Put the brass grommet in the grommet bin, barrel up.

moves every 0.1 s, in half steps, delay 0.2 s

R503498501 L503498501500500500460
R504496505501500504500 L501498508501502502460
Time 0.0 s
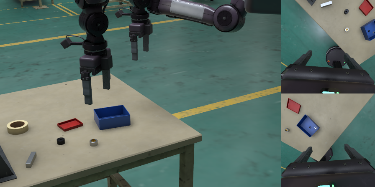C522 R496627653500600500535500594110e574585620 L465623544500600500535500594110e501525486

R505492513504500509500 L499496520502504506460
R506486526506500515500 L493492539506508511500
R507480540508500521500 L486490563508512516460
R510476548507500523500 L480488582509514518460
R511474551507500523500 L478486598509514518460
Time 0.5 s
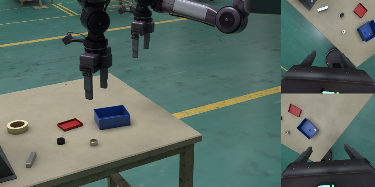C522 R497624657492600504535500594110e577586621 L463622550495600503539499592074e500525488

R510474554509500522500 L476486601509514518467e487500563
R508472550509500522500 L477488592509514518500e490498559
R510474543507500519500 L480488578509514518500
R510480532 L485488561511512517500
R509486522501500504500 L490490542510510515500
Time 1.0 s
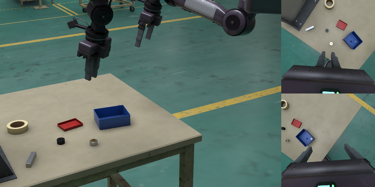C522 R499617671471595511535500594110e584589623 L456620576479597513552500586020e497525501

R505488513 L494494524506508511500
R502492506 L496498512503506507500
L500498504
hold
hold
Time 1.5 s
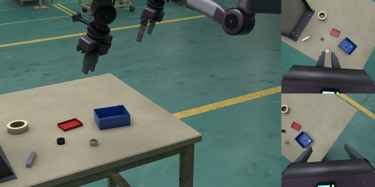C522 R500615676468594512535501594110e583588624 L454618585470593520558501581020e497526505

R504498499
hold
R506498498 L503498497
R506496498
L504496499
hold
L504498499
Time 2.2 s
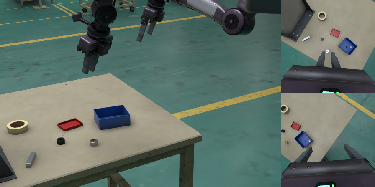C522 R500615676468594512535500594110e583588624 L454618585470593521558501581020e497526504

hold
R502502499 L504502499
R502508499e497510510 L502510499e500510506
R504518499e494522507 L502520499e498520507
R503528497e496532506 L502528499e500532504
R501536497e500536511 L502536499e500540504
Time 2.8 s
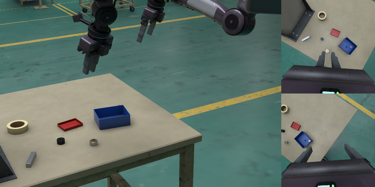C522 R500616676468594512535500594110e583589624 L454619585470593521558501581020e497526505

R502546499e506540515 L501546497e500546506
R502548499e508542514 L502548499e500546506
R502542499e502540510 L504542499e500544506
R504536499e498538507 L504536499e500542504
R504536499e499538509 L502536499e500540504
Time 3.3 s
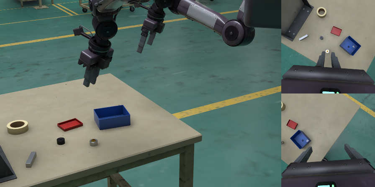C522 R500627676468594512535500594110e584600625 L454631585470593521558501581020e497537505

R502536499e499538509 L502536499e500540506
R502538499e499538509 L502538499e500542504
R502536499e498538507 L502536499e500540504
R502538499e499538509 L503540497e500542504
R504536499e498538507 L502538499e500540504
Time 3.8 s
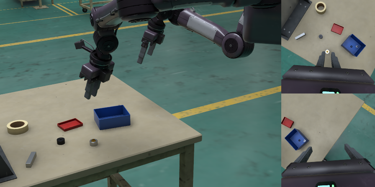C522 R500638676468594512535500594110e584611625 L454641585470593521558501581020e497548505

R504534499e498538505 L502536499e500540504
R502536499e498538507 L502536499e500540504
R502538499e500538511 L503538497e500542504
R502536499e498538507 L502536499e500540504
R502534499e498538505 L502534499e500540504
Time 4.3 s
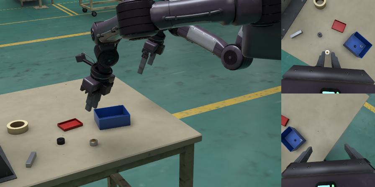C522 R500649676468594512535500594110e584621625 L454652585470593521558501581020e497559505

R502538499e499538509 L502538499e500540504
R502536499e498538507 L502536499e500540504
R504536499e498538507 L502536499e500542504
R501536497e498538507 L502536499e500540504
R502536499e498538507 L503538497e500540504
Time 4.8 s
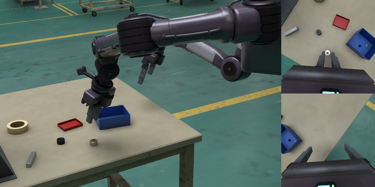C522 R500660676468594512535500594110e584632625 L454663585470593521558501581020e497570505

R502530499e494536502 L502532499e500538504
R502522499e489532500 L502522499e499532503
R501512497e492520501 L502510499
hold
hold
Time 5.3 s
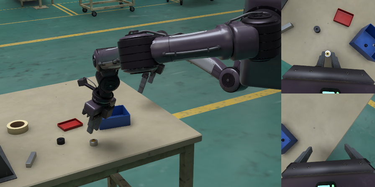C522 R500669676468594512535500594110e583643624 L454672585470593521558501581020e497580505

hold
hold
hold
L502500499
hold
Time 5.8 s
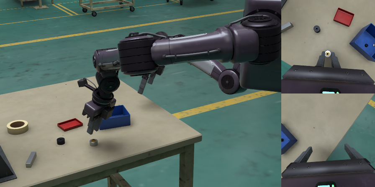C522 R500670676468594512535500594110e583643624 L454673585470593521558501581020e497580505

hold
L502508499
L500518500
L498524501
L498524501
L502522499
L501516497
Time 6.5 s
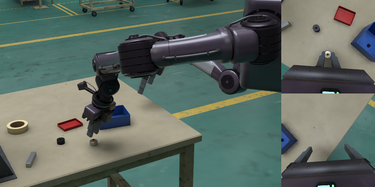C522 R500670675468594512535500594110e583643624 L454676585470593521558501581020e497582506

L502512499
L502506499
L502502499
hold
hold
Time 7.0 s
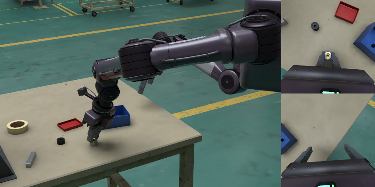C522 R500670675468594512535500594110e583643624 L454681585470593521558501581020e497585507

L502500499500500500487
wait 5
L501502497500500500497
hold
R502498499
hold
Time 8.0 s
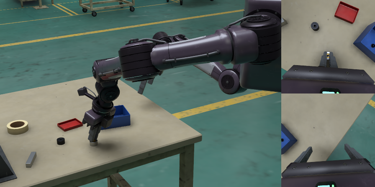C522 R500670676468594512535500594110e583643624 L453681585470593521558500581008e497585506

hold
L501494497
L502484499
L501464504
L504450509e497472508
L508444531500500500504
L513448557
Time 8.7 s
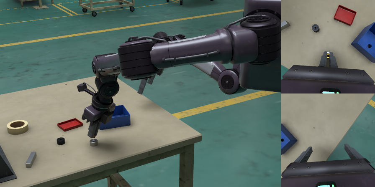C522 R500670676468594512535500594110e583643624 L453676586470593521558500581009e497583506

L518468581
L519486595
L520498597
L519500594e523506598
L518500581
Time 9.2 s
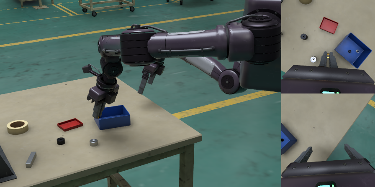C522 R500670676468594512535500594110e583643624 L457667606471593521558500581008e497579520

L516496569
L512498553
L509498540
L507500525
L506500515
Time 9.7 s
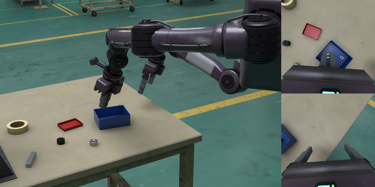C522 R500670676468594512535500594110e583643624 L460667626471593520558501581008e504581542

hold
L502498499
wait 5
L502498495
hold
L500498496
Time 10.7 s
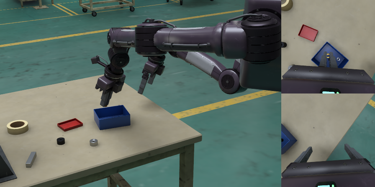C522 R500670676468594512535500594110e583643624 L461667629470593521558501581008e506582547

hold
hold
L503506497
L503518497
L501530497
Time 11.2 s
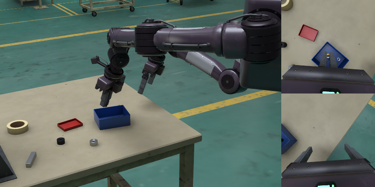C522 R500670676468594512535500594110e583643624 L461667629471593521558500581008e506582547

L501538497
L503540497
L503536497
L500530496
L500524496
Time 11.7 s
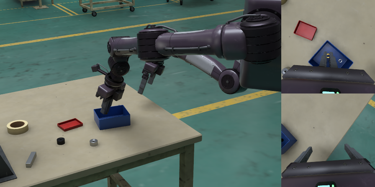C522 R500670676468594512535500594110e583643624 L461676629471593521558501581008e508587549

L503518497
L503514497
L503510497
L503506497
hold
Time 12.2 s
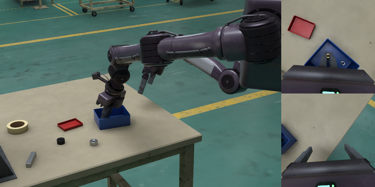C522 R500670676468594512535500594110e583643624 L461683629471593521558501581008e510591551

hold
L501502497500500500510
hold
hold
hold
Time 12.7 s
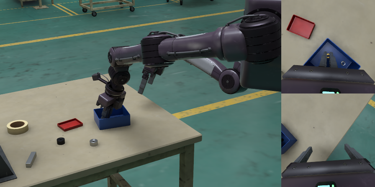C522 R500670676468594512535500594110e583643624 L461684629470593521558501581008e510592551

hold
hold
L503498497
L503490497
L503480497
L500460496e490474497
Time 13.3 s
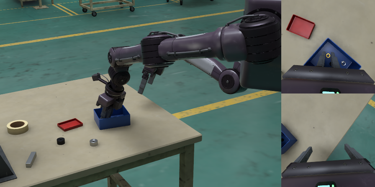C522 R500670676468594512535500594110e583643624 L461684629470593521558501581018e510592551

L502442495
L503424497
L503414497
L501418497
L500430496
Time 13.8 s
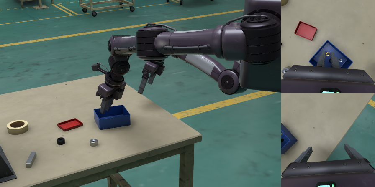C522 R500670676468594512535500594110e582644623 L461672629470593521558501581018e507584548

L503452497
L503470497
L501486497
hold
hold
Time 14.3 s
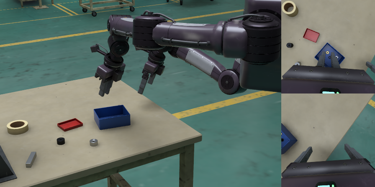C522 R500670676468594512535501594110e582644624 L461656629470593521558501581018e505576545

hold
hold
hold
hold
hold
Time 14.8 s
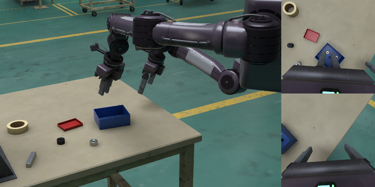C522 R500670676468594512535500594110e582644624 L461655629470593521558501581018e505576546

hold
hold
hold
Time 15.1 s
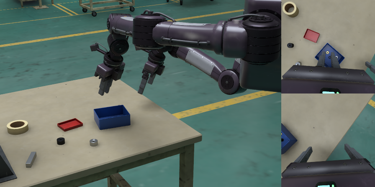C522 R500670676468594512535500594110e582644624 L461655629470593521558501581018e505576546

hold
hold
hold
hold
hold
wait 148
done
